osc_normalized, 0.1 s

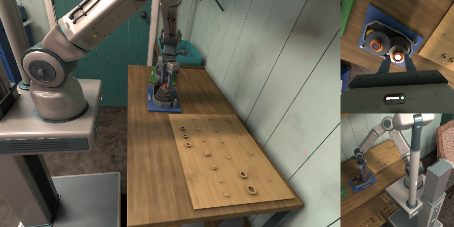R 470 243 905, 3 1 -100, 49 -87 0, 38. Base. Camera 262 -574 1341, 24 77 -59, 97 -19 15

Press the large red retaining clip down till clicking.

[0.001, 0.001, 0.011, -0.009, 0.006, 0.000, 0.30, 0.000, 0.000, 0.000]
